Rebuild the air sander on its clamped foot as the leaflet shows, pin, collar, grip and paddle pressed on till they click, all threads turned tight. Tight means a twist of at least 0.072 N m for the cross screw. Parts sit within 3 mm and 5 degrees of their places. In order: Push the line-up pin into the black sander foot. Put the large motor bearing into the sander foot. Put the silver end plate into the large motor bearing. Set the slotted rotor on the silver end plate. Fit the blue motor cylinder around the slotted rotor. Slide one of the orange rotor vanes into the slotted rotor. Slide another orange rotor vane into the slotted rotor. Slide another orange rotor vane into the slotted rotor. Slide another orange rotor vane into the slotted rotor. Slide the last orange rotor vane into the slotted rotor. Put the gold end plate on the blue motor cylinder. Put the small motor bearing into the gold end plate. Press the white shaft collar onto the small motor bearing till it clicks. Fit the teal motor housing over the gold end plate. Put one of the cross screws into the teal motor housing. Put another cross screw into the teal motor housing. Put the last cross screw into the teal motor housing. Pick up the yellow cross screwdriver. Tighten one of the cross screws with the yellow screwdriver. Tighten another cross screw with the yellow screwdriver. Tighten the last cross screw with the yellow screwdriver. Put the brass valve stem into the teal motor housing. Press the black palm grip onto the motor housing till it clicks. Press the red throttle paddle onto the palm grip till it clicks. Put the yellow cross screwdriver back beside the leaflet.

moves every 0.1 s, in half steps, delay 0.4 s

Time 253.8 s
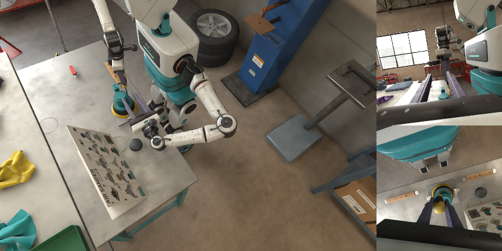C562 R433744439500600500507500400033e407651505 L448724400444494582583500556048e557711360

R498504501500516500500
hold
R500504500
hold
R500500500500498500500
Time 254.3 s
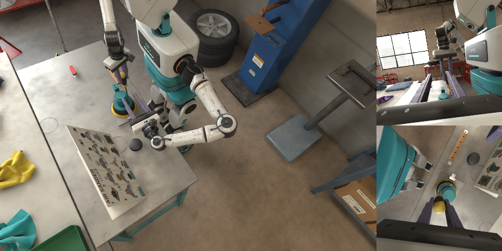C562 R433744440500600500440500420033e419644506 L448724400444494582583500556048e557711359

R500496500500490500500
R500494500500462500500
R500496500500432500500
R502500499500410500500
R502500499500394500500
R502500499500388500500
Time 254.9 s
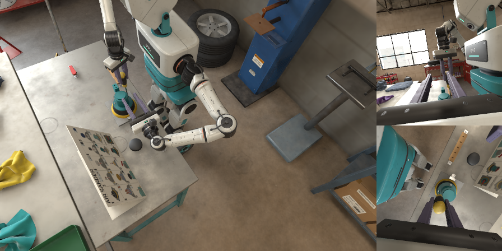C562 R433744440500600500442500418033e418644506 L448724400444494582583500556048e557711360

R502500499500388500500
R502500499500388500500e462534491
R502500499500386500500
R503500501500386500500
R501500502500388500500
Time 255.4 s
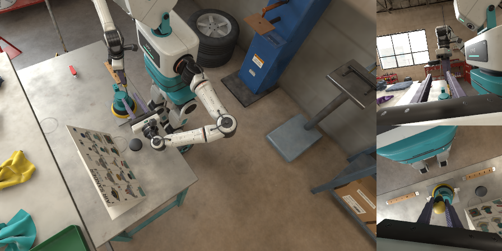C562 R433744439500600500525500403033e406652505 L448724400444494582583500556048e557711360

R501500502502388499500e473536491
R501500502502386499500
R501500502500386500500
R501500502500386500500
R501500502500386500500e482532492
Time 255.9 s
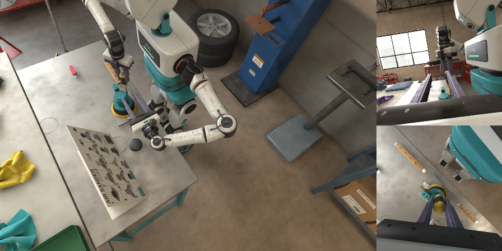C562 R434744440500600500597500477033e396662503 L448724400444494582583500556048e557711360

R501500502500388500500
R498500501502388499500
R498500501502386499500
R498500501500386500500e490530491
R498500501500386500500
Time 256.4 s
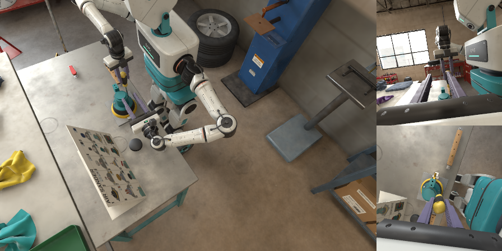C562 R434744440500600500565500576033e389673500 L448724400444494582583500556048e557711360

R500500500500386500500
R500500500500390500500
R498500501501402502500e496520491
R497500499501420502500
R500500500500452500500
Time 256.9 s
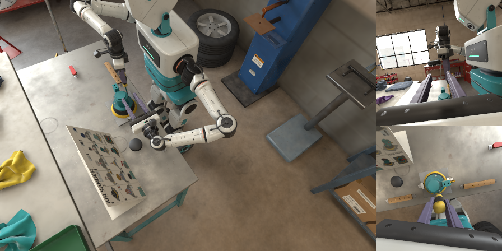C562 R433744440500600500463500593033e385682498 L448724400444494582583500556048e557711360

hold
R500500500
hold
hold
R500504500
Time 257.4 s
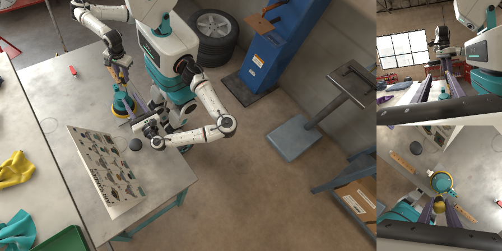C562 R433744440500600500408500538033e384689496 L448724400444494582583500556048e557711360

R500506500500506500500
R501504502500534500500
R501504502500566500500
R501504502502592499500e507474506
R500502500502608499500
R503502501500614500500
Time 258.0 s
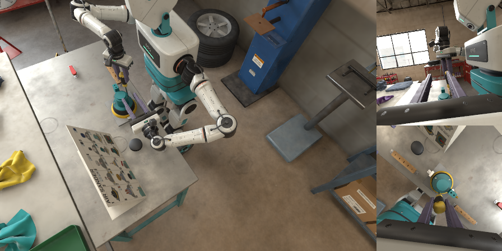C562 R433744440500600500408500539033e384689496 L448724400444494582583500556048e557711360

R503502501501614502500e512466508
R502502499502614499500
R500504500502614499500
R500504500500614500500e516464509
R500504500500614500500
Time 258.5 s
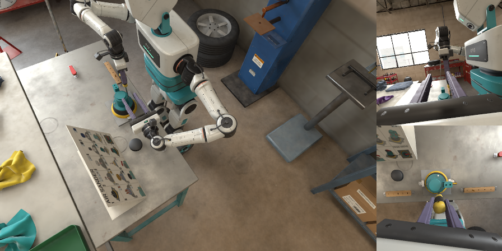C562 R434745440500600500471500596033e385682498 L448724400444494582583500556048e557711360

R502504499500612500500
R502504499503612501500e524462506
R499504498502614499500
R500504500500614500500
R500504500500614500500
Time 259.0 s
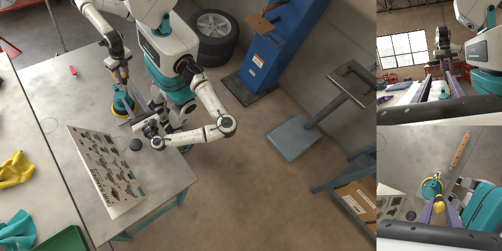C562 R434745440500600500571500570033e389673501 L448724400444494582583500556048e557711360

R500504500501614502500e533458506
R500504500502614499500
R498504501500614500500
R498504501500614500500e545458506
R500504500501614502500
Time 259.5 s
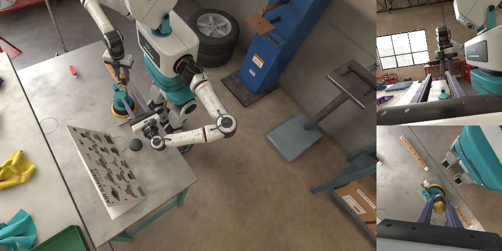C562 R434745440500600500595500470033e395663503 L448724400444494582583500556048e557711360

R500504500503612501500
R499504503500610500500
R499504503500600500500
R501504502501582502500
R500504500501546502500
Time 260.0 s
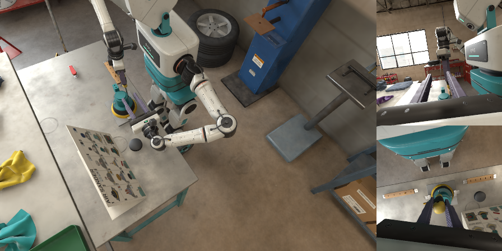C562 R433745439500600500517500401033e406652505 L448724400444494582583500556048e557711360

hold
hold
R500500500
R500496500500490500500
R500494500500462500500
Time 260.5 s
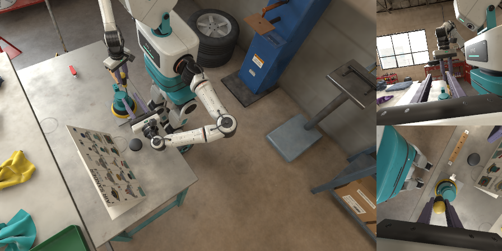C562 R433745440500600500440500420033e417645506 L448724400444494582583500556048e557711360

R500496500500432500500
R502500499500408500500
R502500499500394500500
R502500499500388500500
R502500499500386500500e460534492
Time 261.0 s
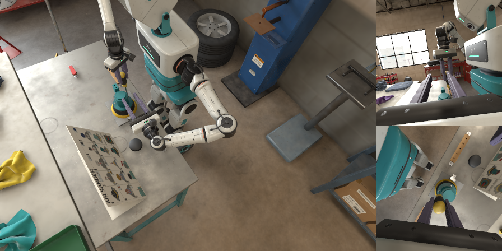C562 R433744440500600500450500413033e415646506 L448724400444494582583500556048e557711360

R502500499500388500500
R502500499500388500500
R503500501500386500500
R501500502500386500500
R501500502500388500500e475534491
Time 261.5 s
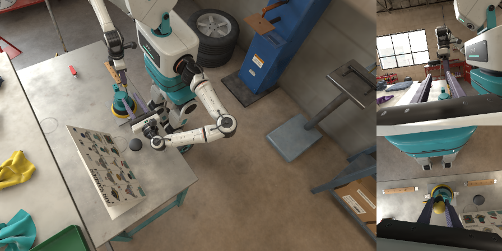C562 R433744440500600500546500411033e403655504 L448724400444494582583500556048e557711360

R503500501502388499500
R501500502502386499500
R499500503500386500500
R499500503500386500500e483532494
R501500502500386500500
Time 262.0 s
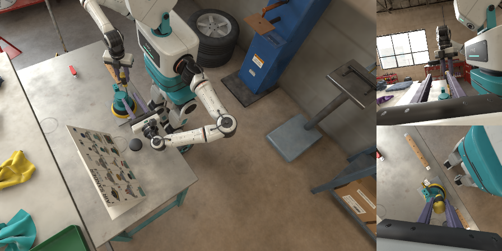C562 R434744440499600500600500498033e393665502 L448724400444494582583500556048e557711360

R501500502502388499500
R498500501502388499500
R498500501500386500500e490530491
R498500501500386500500
R498500501500386500500
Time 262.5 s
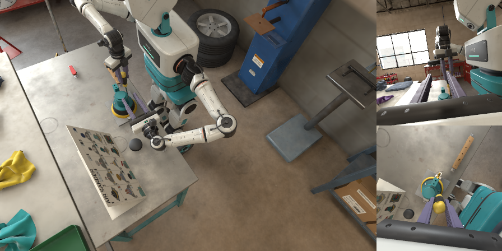C562 R434744440500600500548500588033e388676500 L448724400444494582583500556048e557711360

R499500498500390500500
R499500498501402502500e496520491
R500500500501418502500
R500500500500452500500
hold
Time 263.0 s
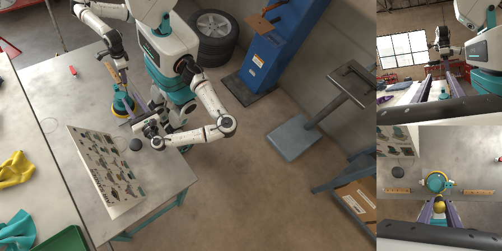C562 R433744441500600500444500583033e384685497 L448724400444494582583500556048e557711360

hold
hold
R500504500
R500506500500506500500
R499504503500534500500
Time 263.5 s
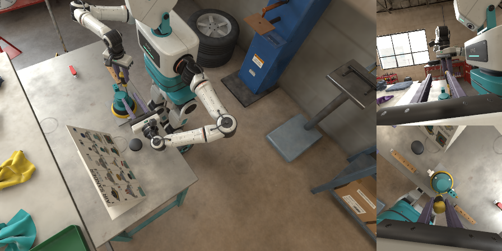C562 R433744440500600500407500537033e384690495 L448724400444494582583500556048e557711360

R501504502500566500500
R501504502503592501500e507474506
R501502502503608501500
R501502502500612500500
R501502502500612500500e510466509
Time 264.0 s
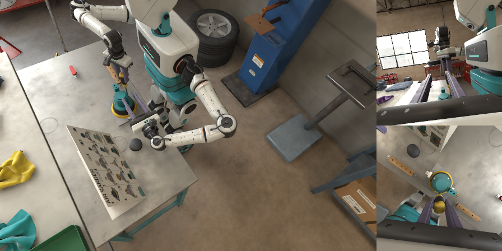C562 R433744440500600499416501554033e384689496 L448724400444494582583500556048e557711360

R502502499502614499500
R502502499503614501500
R502502499503614501500e517464506
R500502500500614500500
R500502500500614500500
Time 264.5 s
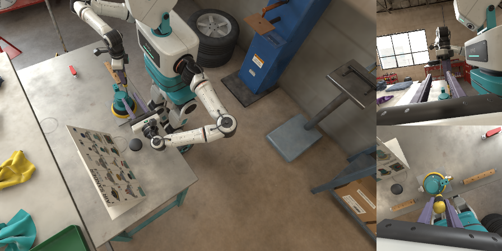C562 R434745440500600499502501600033e385681498 L448724400444494582583500556048e557711360

R500502500502614499500e520462507
R500502500502614499500
R500504500501614502500
R500504500501614502500
R499504498502614499500e532462504
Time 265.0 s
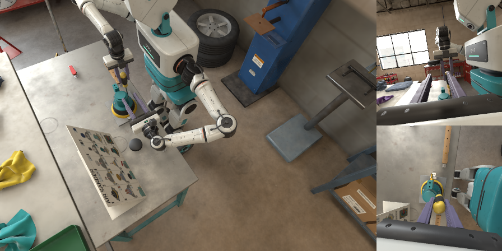C562 R434745440500600499590500544033e389672501 L448724400444494582583500556048e557711360

R497504499502614499500
R500504500501612502500
R501504502501612502500
R498504501500614500500
R498504501502614499500e547460505
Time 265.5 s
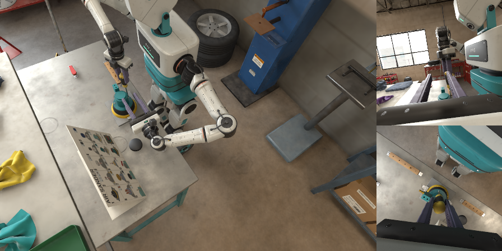C562 R433745439500600500580500440033e396661503 L448724400444494582583500556048e557711360

R498504501502612499500
R501504502501598502500
R501504502501580502500
R501504502501546502500
hold
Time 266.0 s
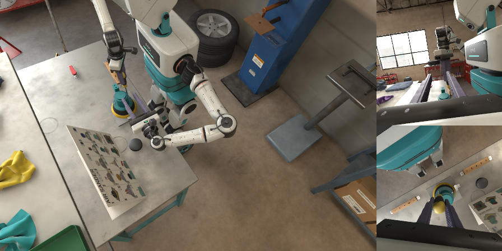C562 R433745439501600500484500401033e407651505 L448724400444494582583500556048e557711360

hold
R498504501502500499500
hold
hold
R501498502501496502500
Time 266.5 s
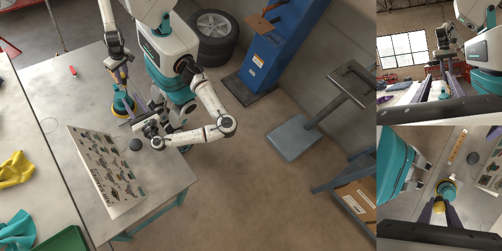C562 R433745440500600500440500420033e415646506 L448724400444494582583500556048e557711359

R501496502501490502500
R500494500501464502500
R500496500501432502500
R502498499500408500500
R502500499502394499500
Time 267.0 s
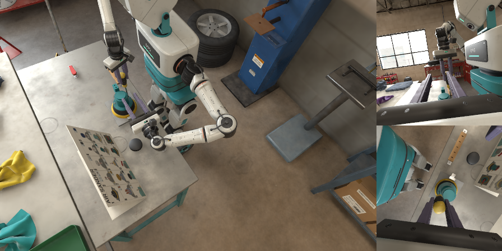C562 R433745440500600500440500420033e415646506 L448724400444494582583500556048e557711360

R501500497500388500500
R502500499499386498500
R503500501500388500500
R503500501500388500500e468534491
R502500499500386500500
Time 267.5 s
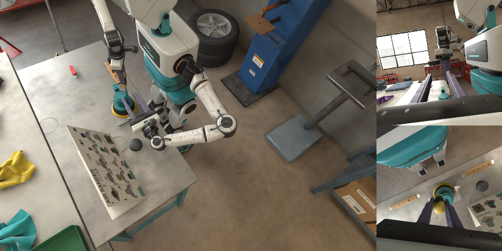C562 R433744440499600501513501401033e406652505 L448724400444494582583500556048e557711360

R500500500500386500500
R501500502502388499500
R501500502502388499500e477536492
R501500502500386500500
R501500502500386500500
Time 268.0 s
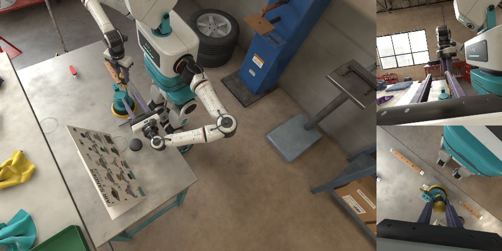C562 R434744440499600500594500466033e396662503 L448724400444494582583500556048e557711360

R501500502500386500500e482534492
R500502500502388499500
R498500501502388499500
R498500501500386500500e488530492
R498500501500386500500
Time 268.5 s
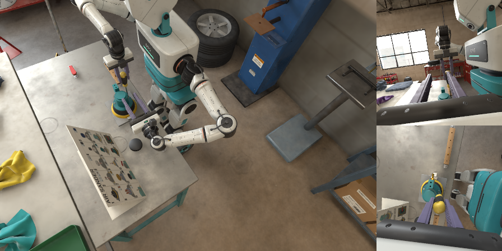C562 R434744440500600500574500567033e389673500 L448724400444494582583500556048e557711360

R501500502500386500500
R500500500500386500500
R498500501500390500500e496528489
R498500501501402502500
R499500498501420502500
